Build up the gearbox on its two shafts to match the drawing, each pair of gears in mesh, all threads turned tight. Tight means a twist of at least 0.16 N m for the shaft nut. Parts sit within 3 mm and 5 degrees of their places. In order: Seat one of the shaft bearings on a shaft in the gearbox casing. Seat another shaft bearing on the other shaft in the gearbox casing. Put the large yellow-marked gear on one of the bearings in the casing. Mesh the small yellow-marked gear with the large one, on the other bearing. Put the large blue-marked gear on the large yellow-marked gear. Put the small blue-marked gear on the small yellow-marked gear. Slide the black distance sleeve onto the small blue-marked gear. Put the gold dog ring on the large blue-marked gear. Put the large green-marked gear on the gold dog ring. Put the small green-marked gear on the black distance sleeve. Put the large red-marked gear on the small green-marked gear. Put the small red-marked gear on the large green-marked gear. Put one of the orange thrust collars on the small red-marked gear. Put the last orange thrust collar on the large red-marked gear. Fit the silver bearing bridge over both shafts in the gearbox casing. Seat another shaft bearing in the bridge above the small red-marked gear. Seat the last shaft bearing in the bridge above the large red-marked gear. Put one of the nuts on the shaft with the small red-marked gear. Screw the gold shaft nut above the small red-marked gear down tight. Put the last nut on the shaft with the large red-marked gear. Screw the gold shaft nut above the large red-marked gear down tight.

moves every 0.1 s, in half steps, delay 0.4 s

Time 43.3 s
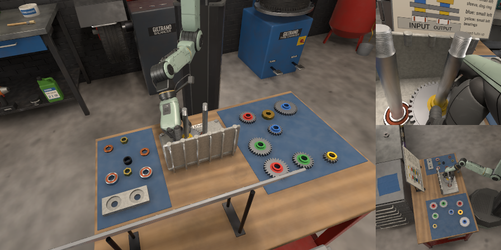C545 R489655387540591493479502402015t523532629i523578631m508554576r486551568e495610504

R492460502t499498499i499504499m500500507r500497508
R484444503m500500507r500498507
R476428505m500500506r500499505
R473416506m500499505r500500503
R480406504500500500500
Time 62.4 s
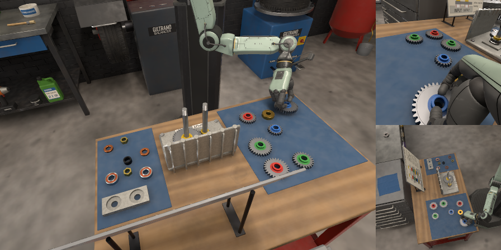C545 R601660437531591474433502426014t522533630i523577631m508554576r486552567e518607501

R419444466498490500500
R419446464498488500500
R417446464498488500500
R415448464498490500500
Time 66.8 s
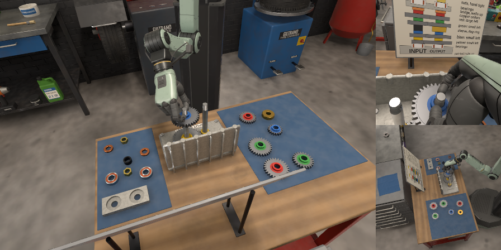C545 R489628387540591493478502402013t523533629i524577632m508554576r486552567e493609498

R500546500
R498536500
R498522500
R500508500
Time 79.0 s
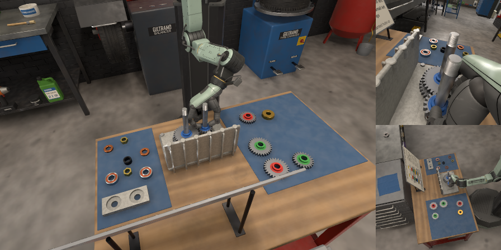C545 R506649393507591460401501486014t523533630i524577631m508554576r486551568e498609502

hold
Rt500507497i501493497
Rt500501500i500499500
R500502500t500499500i500501500
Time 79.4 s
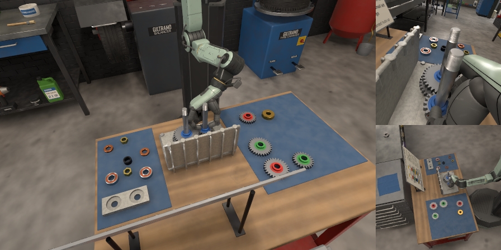C545 R506650393507591459401501486014t523533630i524577631m508554576r486551568e498609502

hold
Rt500498500i500502500
R498498500t500498500
R497492507t500494501i499506500m500500501r500500501
R493486516500498500500t499492500i498508500m500499506r500498505
R476484532498494500500t499496499m500499507r500499506
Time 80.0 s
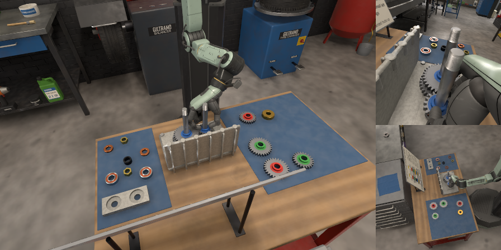C545 R506650393507591459401501486015t523532630i524578631m508554576r486551568e498610502

R452488543498492500500t500500499m500500507r500499507
R423490532496494499500t500502499m500500507r500499506
R402492510m500499506r500499505
R398498488496502501500r500499503
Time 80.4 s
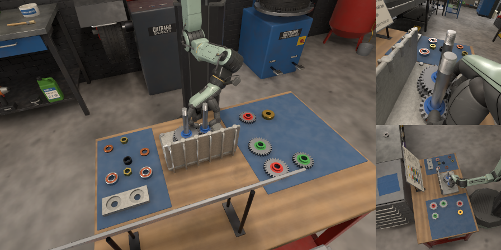C545 R505648395508591460401502485026t522524630i523585631m508553580r487550571e497610504

R398502472496504501500m500500502
R401508463498504500500
R401510457498506500500
R404512452496508503500
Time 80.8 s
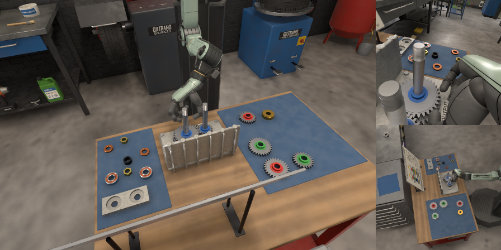C545 R484646399510590457402502482025t522526629i522587631m508552588r487549579e495609517

R406516450496510503500
R408522450498510502500
R410526449498510502500
R412528449496510503500
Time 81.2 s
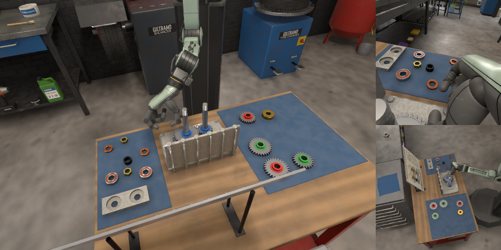C545 R462648390509589456401503485025t522526629i522587631m508553589r487548579e496610509

R416526450496510501500
R432522459498508500500
R455516470500506502500
R478508484
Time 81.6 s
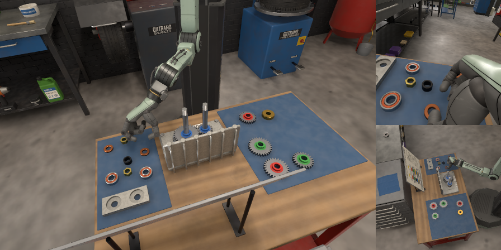C545 R442654379506589454400502491025t522526629i522587631m508553589r487548579e493609495

hold
hold
hold
R500512488r500500501
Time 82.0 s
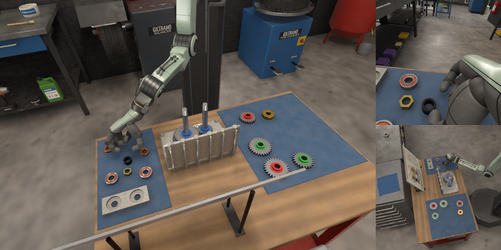C545 R431657373504589454400502495025t522526629i522587631m508553589r487548579e489607486

R501526477
R501534477498500500500
R501536484
R500530490
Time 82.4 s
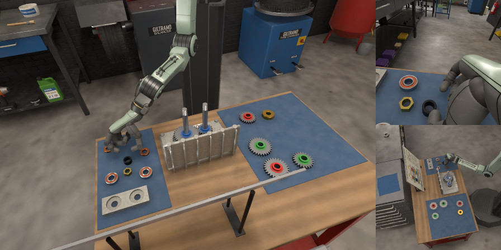C545 R431658372503589454400502496025t522526629i522587631m508553589r487548579e488607485

R501522496
hold
hold
hold
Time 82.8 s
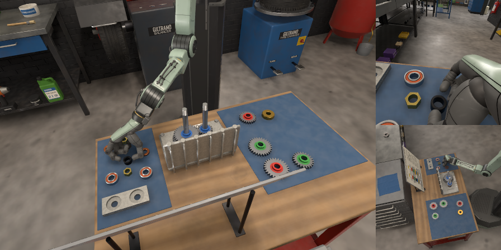C545 R431666368503588453400501496025t522526629i522587631m508553589r487548580e487606481

hold
R500502500t500504500i500496500
Rt500505500i501494500
R500500500
Rt500503500i501494500
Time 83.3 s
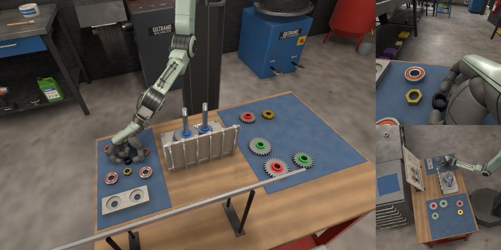C545 R431667368503588453400501496025t522526629i522587631m508553589r487548580e487606480

Ri500494500
Rt500502500i500494500
Rt500499499i500498499
Rt501502498i501496497m500500498r500500498
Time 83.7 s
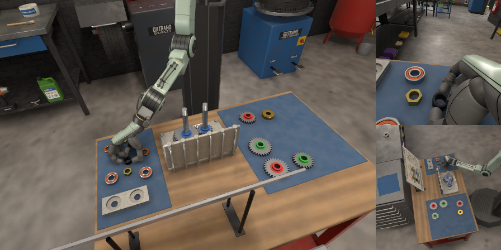C545 R431667368503588453400501496017t522530629i523581631m508553589r487548580e487606480

Rt500506497i501494496m500500496r500500496
Rt500507498i501494497
Rt500507498i501492497m500500496r500500496
Ri502491497m500500496r500500497
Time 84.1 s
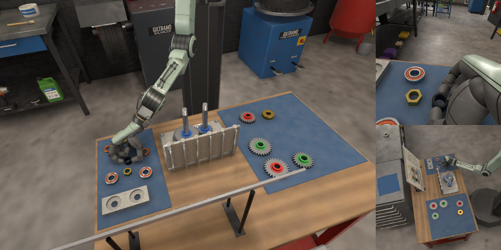C545 R431667368503588453400501496016t522530629i523577631m508553589r487548580e487606480

R498496500m500500496r500500497
R498490500m500500496r500501497
R503480504
R509470506i501490496m500500497r500501497
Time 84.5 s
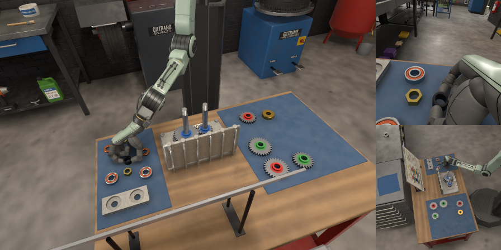C545 R432667368503588453400501496013t523533628i523578631m508553583r487548574e487606480

R524460517500496500500m500500497r500501497
R543450532500494500500
R558446543500492500500m500501498r500501498
R565446548500492500500
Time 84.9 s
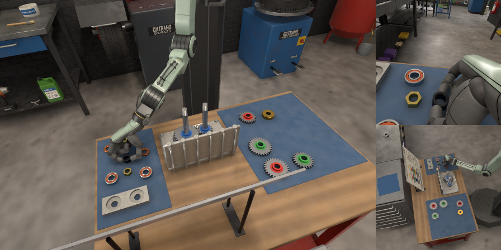C545 R432663369503588453400501496013t523533628i524578631m508553579r487550571e488606482

R570448551502492500500
R574450550502492500500
R575452546500492498500
R577452545500492498500
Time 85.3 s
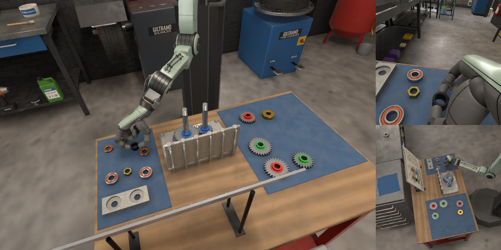C545 R442653376505588453400501491013t523533628i523578631m508554576r486551568e491608491

R578450543
R578450539502494500500
R581452536
R582452532
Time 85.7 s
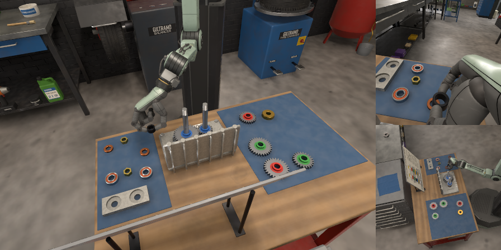C545 R461640388508588453401501485013t523533628i523578631m508554576r487551568e496610507

R585450527
R586450523500500498500
R587454517500502498500
R586458511502504498500
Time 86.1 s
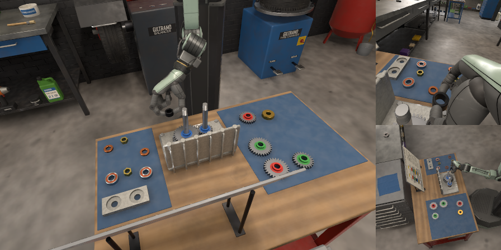C545 R476631396508588454401500483013t523533628i523578631m508554576r487551568e496610512

R575466505502504498500
R555480501502502498500
R533492499502502498500
R514498499
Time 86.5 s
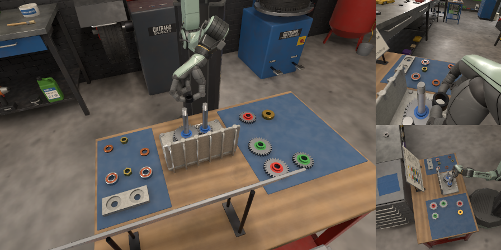C545 R497619401507588453401500485013t523533628i523578631m508554576r487551568e496610508

hold
hold
hold
R501500484
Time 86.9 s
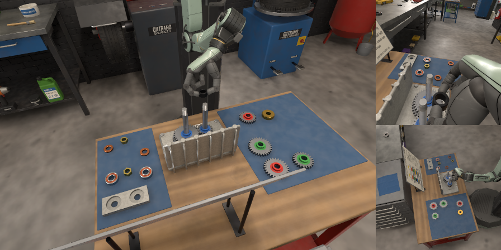C545 R505616401507588453401501487013t523533628i523578631m508554576r487551568e498610503

R502502471
R503504467
R503508467
R503512477
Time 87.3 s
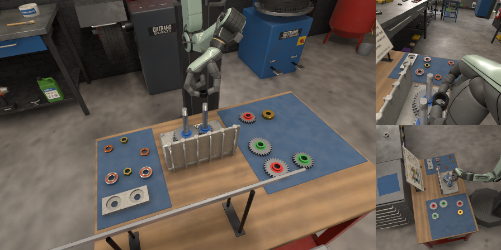C545 R506616401507588453401502487013t523533628i523578631m508554576r487551568e498610503

R501516487
R499518496
R498520500
R500520500
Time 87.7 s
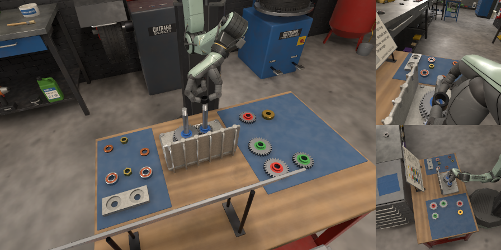C545 R506618393508588454401502487013t523533628i523578631m508554576r487551568e501609497

R500520500
R500518500
R500520500500504500500
R500526502500514500500
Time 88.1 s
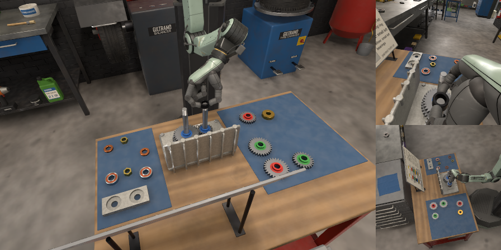C545 R506622392507588453401502487013t523533628i523578631m508554576r487551568e500609498

R500534500500524500500
R500534498500522500500
R500534500500516500500
R500542500
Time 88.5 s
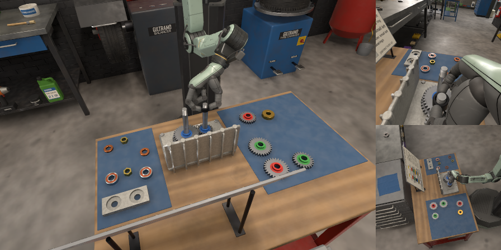C545 R506627392506588453401502490013t523533628i523577631m508554576r487551568e500609499

R500554498
R498556500
R498548500
R500536500
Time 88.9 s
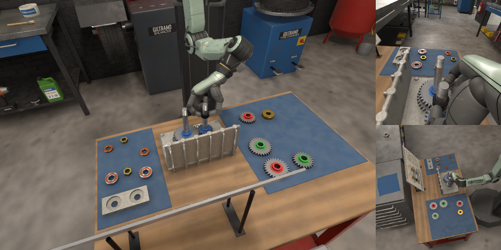C545 R506635392499588452400501504013t523533628i523577631m508554576r487551568e501609497

R498522500t499505498i502490495r500501499
hold
R500502500
R500502500502500500500
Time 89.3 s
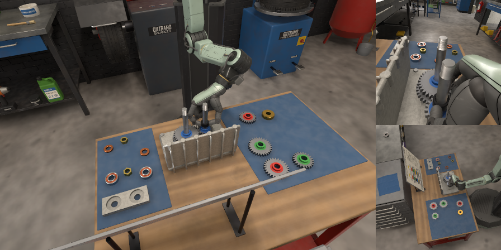C545 R506646392499588452400501504013t523533628i523577631m508554576r487551568e500609498

hold
Rt499504499i501492497
Rt500501499i500497499
R500500500t500499500i500501500
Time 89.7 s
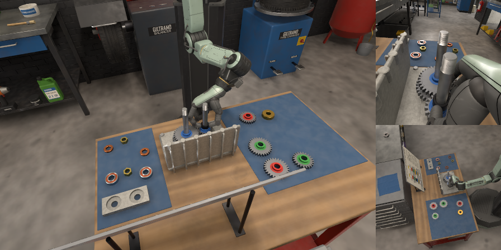C545 R506648392499588452400501504013t522533629i524577631m508554576r486552567e500609499

hold
Rt500499500i500501500
Rt500499500
R498498500t500497500i500503500
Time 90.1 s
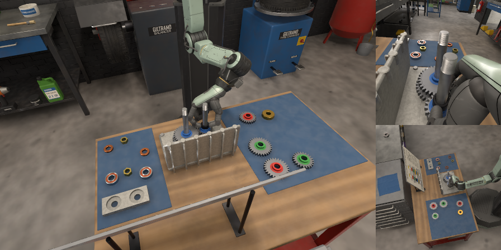C545 R506648392499588453400501504015t522532629i523579631m508554576r486552567e500609499

R499492506t500492501i499508499m500499504r500498504
R501488514500498500500t500492500m500500507r500497507
R509494535502492500500t500497500i499504500m500500507r500497508
R523502554502486500500t500501499m500500507r500499507
R547508560502482502500m500499506r500500505
R571512557504478501500m500499505r500500503
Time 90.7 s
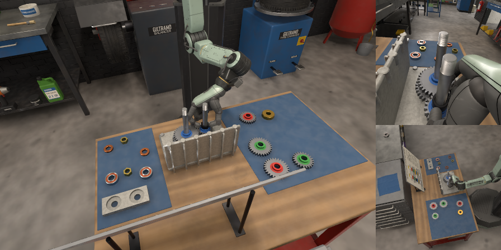C545 R506647393499588453400501504024t522526629i523585630m508553578r487550569e500609500

R588514549504476499500t500501500r500500502
R594514540504476499500
R595514535504476499500
R597514533504476499500
